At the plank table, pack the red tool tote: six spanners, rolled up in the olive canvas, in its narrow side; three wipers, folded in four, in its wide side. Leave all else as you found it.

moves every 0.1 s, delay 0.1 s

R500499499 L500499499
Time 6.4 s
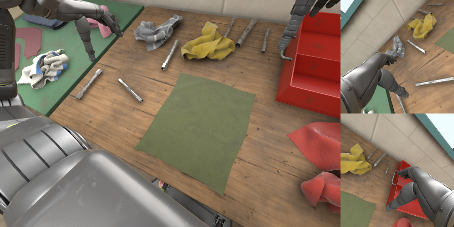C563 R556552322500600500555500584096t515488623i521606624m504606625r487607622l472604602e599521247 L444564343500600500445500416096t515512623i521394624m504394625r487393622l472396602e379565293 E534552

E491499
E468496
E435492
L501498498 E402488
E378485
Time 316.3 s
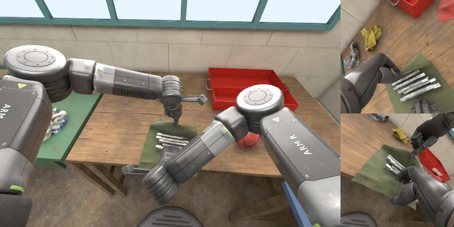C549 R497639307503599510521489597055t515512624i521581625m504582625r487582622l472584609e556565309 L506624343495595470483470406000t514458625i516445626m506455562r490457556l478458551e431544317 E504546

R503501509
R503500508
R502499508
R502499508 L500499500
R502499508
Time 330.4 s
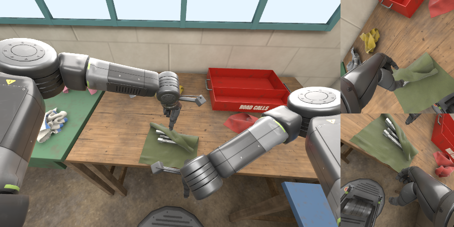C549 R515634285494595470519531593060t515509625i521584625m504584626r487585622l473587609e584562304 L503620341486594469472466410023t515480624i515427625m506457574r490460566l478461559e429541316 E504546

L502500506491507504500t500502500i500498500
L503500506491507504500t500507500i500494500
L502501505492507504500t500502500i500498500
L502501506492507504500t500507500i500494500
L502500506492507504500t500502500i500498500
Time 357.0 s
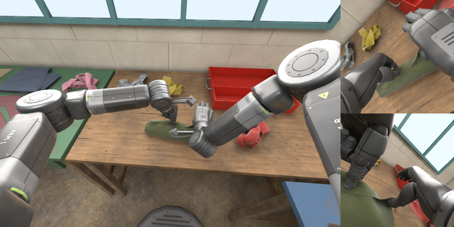C549 R532626355512582556516443580080t515499625i521594625m504594625r488595622l473593608e570539307 L504628345505596472477474406000t516449623i516435625m506455563r490457556l478458551e419570313 E504546

L502502506501499497500t499519502i499502501m500501505r500501505l500501504
L501502506501499498500t499520501i499495501m500500503
L501502507501500497500t499508500i499499500m500500502r500500502l500500502
L501502508501500497500t500505500i500496500e501500499
L500502509501499497500t501500500i500498500r500500502
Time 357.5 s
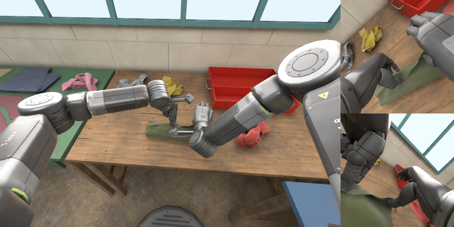C549 R532626355512582556516443580080t515499625i521594625m504594625r488595622l473593608e570539307 L505629349510596473477476406011t515472624i515436625m507456570r490459563l478460557e419571312 E504546

L500502508502499497500t500503500i500495500m500500502l501500501
R500500499 L500504508502499497500t500502500i500498500r500501501
L500504508t500503500i500497500m500500502
L500505508502500498500r500501501l500501501
L500506507
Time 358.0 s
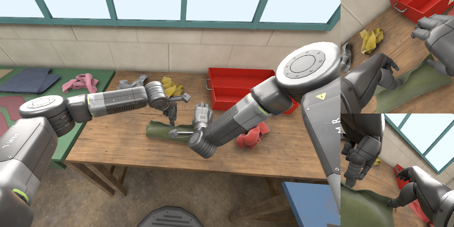C549 R532627356512582556516443580080t515499625i521594625m504594626r488595622l473593608e570540307 L505632355515596476477479405015t515475624i515432625m507456574r490460565l479460559e419573312 E504546

L499506507502500499500
L497503508502502500500
L494499510502503500500
L487492512502505500500
L481487512502506500500
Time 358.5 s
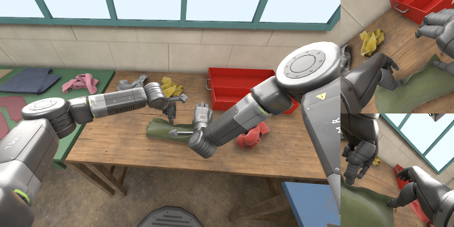C549 R532627356512582556516443580080t515499625i521594625m504594626r488595622l473593608e570540307 L504635360516596478475483405017t515476624i515431625m507456574r490460566l478461560e419575311 E504546

L472481510502507501500
L465478507503508502500
L460476505504508502500e470481490
L456475504504508503500e469482487
L454473504504509503500e469484485
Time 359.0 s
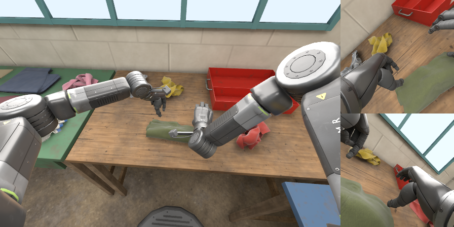C549 R532627356511582556516443580080t515499625i521594625m504594625r488595622l473593608e570540307 L488626365511598481463486408017t515476624i515431625m507456574r490460566l478461560e408569308 E504546

L454474504504509503500
L459476504504508502500
L467479503503507502500
L476485501502505502500
L485490500501503501500
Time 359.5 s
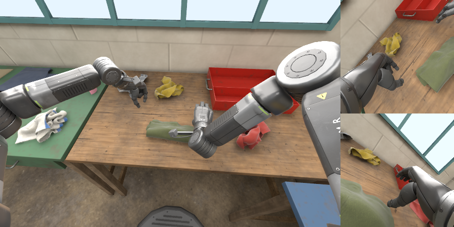C549 R532627356512582556516443580080t515499625i521594625m504594626r488595622l473593608e570540307 L466614368505599487450491414017t515476624i515431625m507456574r490460566l478461560e394562300 E504546

L493495500
hold
hold
hold
hold
hold
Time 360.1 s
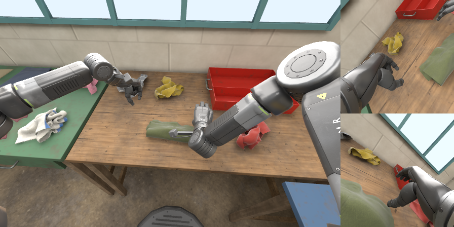C549 R532627356512582556516443580080t515499625i521594625m504594626r488595622l473593608e570540307 L461611368503599488448491415017t515476624i515431625m507456574r490460566l478461560e391561298 E504546

L503499499
hold
hold
hold
R499499500498500501500i500499500e505501499
R496498501494500501500t500505501i500496501m500498500r500499500e510499498
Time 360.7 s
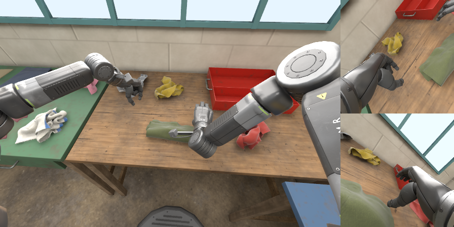C549 R532627356512582556516443580080t515499625i521594625m504594626r488595622l473593608e570540307 L462612368503599488448491415017t515476624i515431625m507456574r490460566l478461560e392561299 E504546

R494496502490501502500t500500499i500499500m500500499e513497497
R491495503486501503500t500505500i500497500m500498499r500498500l500501500e516496496
R488493505483500504500t500498499i500501499m500499500e518495495
R487494505482500504500t500501500i500499500m500498500r500498500e514497496
R487494505482500504500t500507500i500496500m500496500e508494497
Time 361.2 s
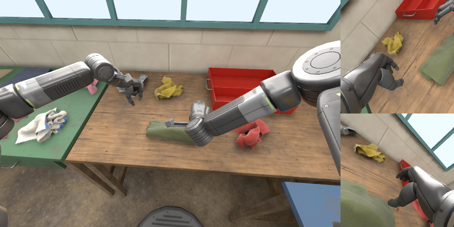C549 R528626357508592538519461590074t515502625i521591625m504593625r488593622l473593608e577539306 L462612369503599488448491415017t515476624i515431625m507456574r490460566l478461560e392561299 E504546

R488495504482500504500t500502500i500499500m500498500r500498500l500499500
R487494505482500504500t500503500i500498500
R487495505482501504500t500499500i500501500m500499501r500498500l500498501
R488496505482501504500l500497501e495503502
R488497504482500504500t500501500i500499500m500498500r500498500l500498501e499514503
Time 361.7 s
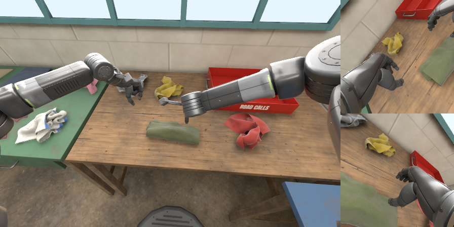C549 R521624359502600506521494598069t515505625i521589625m504590625r488591622l473592608e577535305 L462611368503599488448491415017t515476624i515431625m507456574r490460566l478461560e392561299 E504546

R489500504482500504500t500504500i500497500r500498500
R490502504482500504500t500501500i500498500m500498500l500499500
R489503504482500504500t500502500i500498500r500498500
R489505503482500504500t500509500i500494500m500496500r500497500l499497500
R489505504482500504500t500500499i500499500m500499500
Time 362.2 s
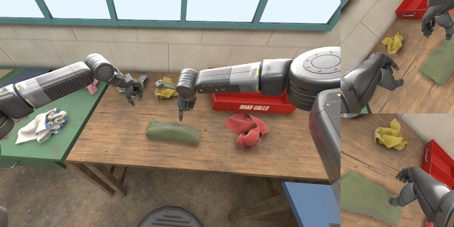C549 R514625360494596473521527594065t515507625i521587625m504587625r488588622l473589609e573543307 L462612369503599488448491415017t515476624i515431625m507456574r490460566l478461560e392561299 E504546

R489505504482500504500t500506500i500496500m500497500r500496500l500497500
R489505504482500504500t500498500i500499500
R490506503483500504500t500501500m500497500l500498500
R491506502484499503500t500499500r500499500
R492507500486499503500
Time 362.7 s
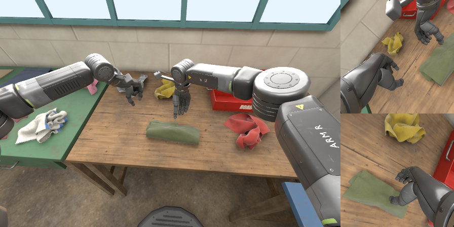C549 R507628362487582444518558580056t515512625i521582625m504583625r488584622l473585609e559555309 L462612368503599488448491415017t515476624i515431625m507456574r490460566l478461560e392561298 E504546

R494510496489500503500e465526494
R497512492493501502500e480522496
R500513490496501501500e494515498
R500510489498500500500e503508499
R500506487499500500500e511505502
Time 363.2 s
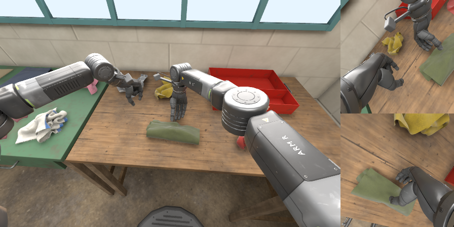C549 R504633359484569430515572568056t515511624i521582625m504582625r488583622l473584609e546566308 L462612368503599488448491415017t515476624i515431625m507456574r490460566l478461560e392561298 E504546

R499502486e517503502
R499499486500500500500e516502502
R499496488e513502500
R499493490
R500491493
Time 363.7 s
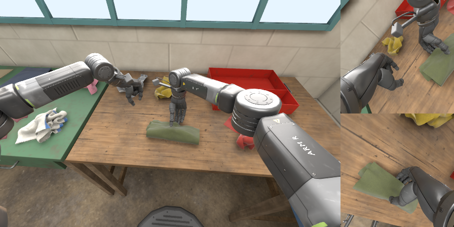C549 R503635353485568429515573567056t515511624i521582625m504582625r488583622l473584609e554567308 L462612368503599488448491415017t515476624i515431625m507456574r490460566l478461560e392561298 E504546

R500490494
R500489494
R499490493
R499491492
R500493493
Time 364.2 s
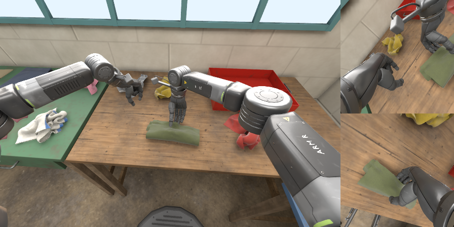C549 R502630350484568429515573567056t515511625i521582625m504582625r488583622l473584609e558565309 L462612368503599488448491415017t515476624i515431625m507456574r490460566l478461560e392561298 E504546

R501495495
hold
hold
hold
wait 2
R501499498
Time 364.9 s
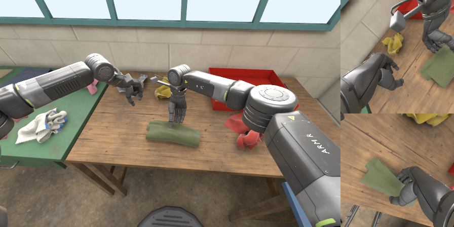C549 R502629348484568429515573567056t515511624i521582625m504582625r488583622l473584609e560564309 L462612368503599488448491415017t515476624i515431625m507456574r490460566l478461560e392561298 E504546

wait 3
R501499499501500500500t500502500i500499500m500499500r500495500l500496500
R501500499502500500500t500508500i500496500m500498500r500494500l500494500
R501501498504500499500t500504500m500496500r500496500l500497500
R501501498505500499500t500505500i500497500m500497500r500496500l500497500
R501501499506500499500t500501500i500498500
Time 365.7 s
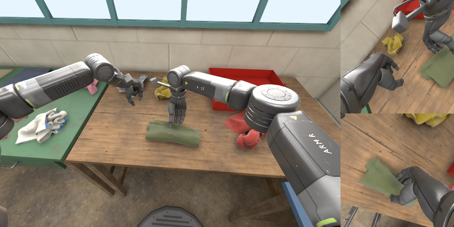C549 R502629348485571431515570570048t515517625i521579625m504580626r488578622l473580609e562564309 L462612368503599488448491415017t515476624i515431625m507456574r490460566l478461560e392561298 E504546

R501502499506500499500t500504500i500495500m500495500r500495500l500495500
R501502499507500499500i500495500m500495500
R501501499507500499500t500504500i500495500m500495500r499495500l500495500
R501501499508500498500t500504500i500495500m500495500
R501501499508500498500t500505499i500497499m500498499r500496500l500496500
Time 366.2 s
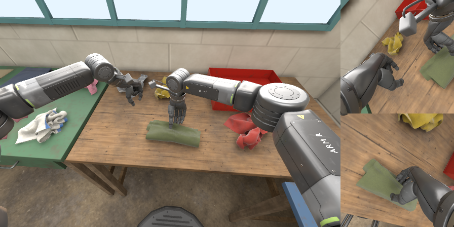C549 R502631348487579440517561577037t515521625i521573625m504573625r487571622l473573609e565563308 L462612368503599488448491415017t515476624i515431625m507456574r490460566l478461560e392561298 E504546

R501501499508500498500t500501500i500498500m500498500l500498500
R501501499507500499500t500504500i500496500m500495500r500495500l500495500
R501501499505500499500m500496500
R501501500t500505500i500496500m500495500r500494500l500495500
R501500501500500500500t500505500i500496500m500495500l500496500
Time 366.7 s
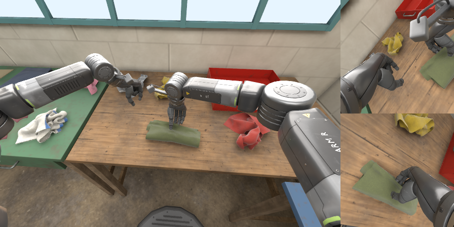C549 R502633349489586450518551584026t515527624i521567625m504567625r487565622l473568609e568561308 L462612368503599488448491415017t515476624i515431625m507456574r490460566l478461560e392561299 E504546

R501500502498500501500i500496500m500495500r500495500l500495500
R501500502t500504500i500495500m500495500
R501500501497500501500t499504500i500495500m500495500r500496500l500496500
R501500501497500501500t499504500i500495500m500495500
R502500501497500501500t500505500i500495500m500495500r500496500l500496500
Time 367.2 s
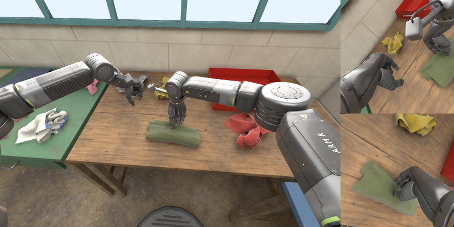C549 R502633350488584447518555582012t515533624i521560625m504560625r487559622l473561609e567562308 L462612368503599488448491415017t515476624i515431625m507456574r490460566l478461560e392561298 E504546

R502500501497500501500t500505500i500495500m500495500r500494500l500496500
R502500502497500500500t500505500i500495500m500495500r500494500l500496500
R501499501498500500500t500505500i500495500m500495500r500494500l500495500
R501499500t500505500i500494500m500495500r500494499l500495500
R501499500t500506500i500494499m500495500l500495500
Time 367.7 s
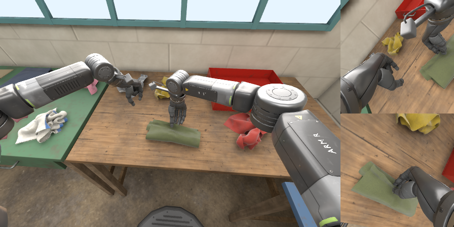C549 R503633351488581443517558579000t515539625i521554626m504552626r487551622l473555609e565563308 L462612368503599488448491415017t515476624i515431625m507456574r490460566l478461560e392561298 E504546

Rt500507499i500493498m500495499l500495500
Ri500496499m500498499r500499500
Rt502515495i499491497m500495497
Rt503524490i498487495m501493496
Rt503527488i498485494m501491496
hold
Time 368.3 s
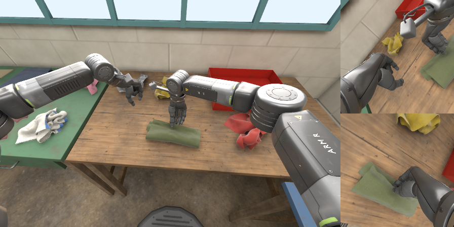C549 R503633351488581443517558579000t514540625i521551626m504550626r487547621l473549609e565563308 L462612368503599488448491415017t515476624i515431625m507456574r490460566l478461560e392561298 E504546

Rm500492496
hold
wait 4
R501498499 L498499500
R501496499501500500500 L494499502499500499500t500499500
R501493499503500500500 L488501506497500498500t500495499i500504499m500500499r500500499l501500499
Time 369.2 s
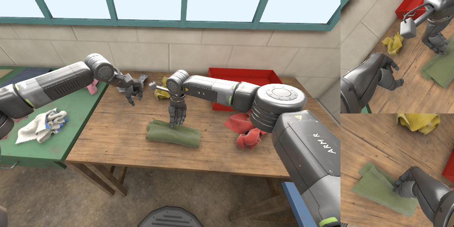C549 R503633351488581443517558579000t514540625i521551626m504550626r487547621l473549609e565563308 L462612369503599488448491415017t515476624i515431625m507456574r490460566l478461560e392561298 E504546

R501491499504500499500 L484502509496500497500t500498500i500502500m499500500r500499500l501500500
R501489498505500499500 L480503512495499497500t500495499i500504499m500500499
R501487498506500499500 L480504513495499496500t501488497i501512497m500500497r500500498l500499498
R502486497509500499500 L486506513494498497500t500500501i500501500m500500501r500501500l500499500
R501485495511500498500 L495507513494497497500t501493498i501507498m500500499r500500499l500500499
